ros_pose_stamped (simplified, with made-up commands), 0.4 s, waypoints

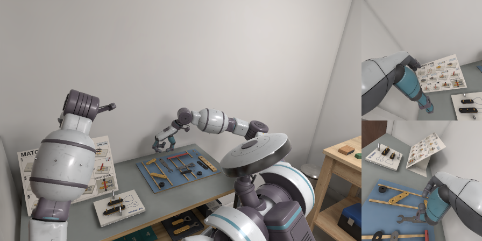R 779 -126 133, 2 2 -100, 56 83 3, 11, tips 24 36 133, 26 79 135, 8 55 93. L 659 397 449, 24 -8 -97, -97 -4 -24, 119, tips 22 14 152, 30 -130 154, 6 -130 154. Base. Camera -164 690 884, 64 -65 -40, -70 -71 3
right_pose: {position: {x: 0.7792, y: -0.1259, z: 0.1332}, orientation: {x: 0.292, y: 0.956, z: 0.013, w: 0.008}}
right_gripper: {position: 0.0107}
right_thumb: {thumb_x: 0.0244, thumb_y: 0.0358, thumb_z: 0.1328}
right_index: {index_x: 0.0262, index_y: 0.0793, index_z: 0.1349}
right_middle: {middle_x: 0.0085, middle_y: 0.0546, middle_z: 0.0931}
left_pose: {position: {x: 0.6591, y: 0.3966, z: 0.4493}, orientation: {x: -0.710, y: 0.692, z: -0.116, w: 0.056}}
left_gripper: {position: 0.1190}
left_thumb: {thumb_x: 0.0215, thumb_y: 0.0137, thumb_z: 0.1519}
left_index: {index_x: 0.0299, index_y: -0.1296, index_z: 0.1536}
left_middle: {middle_x: 0.0058, middle_y: -0.1301, middle_z: 0.1545}
base: {forward: 0.0000, left: 0.0000, turn_left: 0.000}

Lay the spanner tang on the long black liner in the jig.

right_pose: {position: {x: 0.7863, y: -0.1613, z: 0.0739}, orientation: {x: 0.147, y: 0.989, z: 0.010, w: 0.006}}
right_gripper: {position: 0.0109}
right_thumb: {thumb_x: 0.0243, thumb_y: 0.0356, thumb_z: 0.1335}
right_index: {index_x: 0.0264, index_y: 0.0795, index_z: 0.1353}
right_middle: {middle_x: 0.0085, middle_y: 0.0552, middle_z: 0.0929}
left_pose: {position: {x: 0.6592, y: 0.3970, z: 0.4492}, orientation: {x: -0.713, y: 0.690, z: -0.113, w: 0.054}}
base: {forward: -0.0006, left: -0.0004, turn_left: 0.000}
